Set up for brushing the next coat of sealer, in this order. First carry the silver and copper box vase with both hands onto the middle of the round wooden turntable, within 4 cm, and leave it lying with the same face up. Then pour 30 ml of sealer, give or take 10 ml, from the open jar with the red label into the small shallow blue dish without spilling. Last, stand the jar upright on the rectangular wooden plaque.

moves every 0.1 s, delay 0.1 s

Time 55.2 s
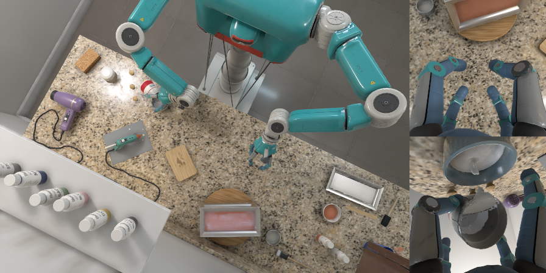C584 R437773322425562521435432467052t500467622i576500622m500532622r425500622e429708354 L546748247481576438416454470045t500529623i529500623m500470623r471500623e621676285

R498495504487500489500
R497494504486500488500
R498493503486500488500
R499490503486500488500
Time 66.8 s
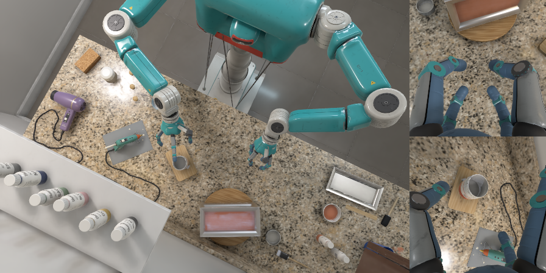C584 R465744266504579439400499492099t500444623i596500609m500556623r404500608e423703359 L546748247481576438416454470045t500529623i529500623m500470623r471500623e621675285

hold
hold
hold
hold
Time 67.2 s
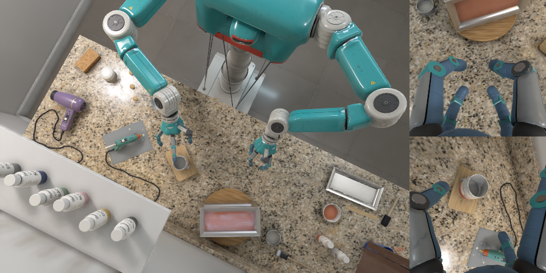C584 R465744266504579439400500492099t500444623i596500609m500556623r404500608e423703359 L546748248481576438416454470045t500529623i529500623m500470623r471500623e621675285

hold
hold
hold
hold
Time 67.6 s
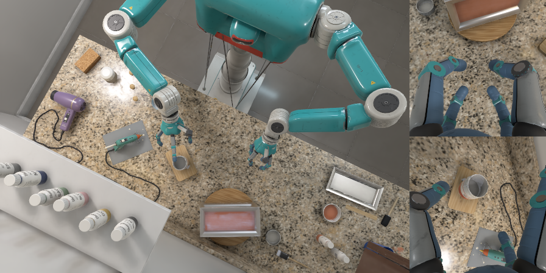C584 R465744266504579439400500492099t500444623i596500609m500556623r404500608e423703359 L546748247481576438416454470045t500529623i529500623m500470623r471500623e621675285

hold
hold
hold
hold
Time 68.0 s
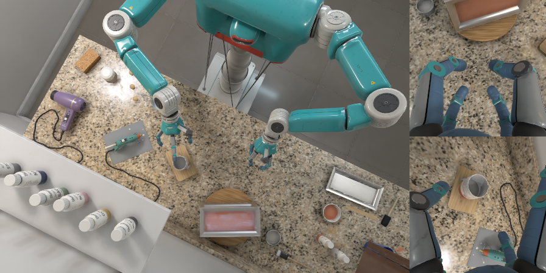C584 R465744266504579439400499492099t500444623i596500609m500556623r404500608e423703359 L546748248481576438416454470045t500529623i529500623m500470623r471500623e621675285

done
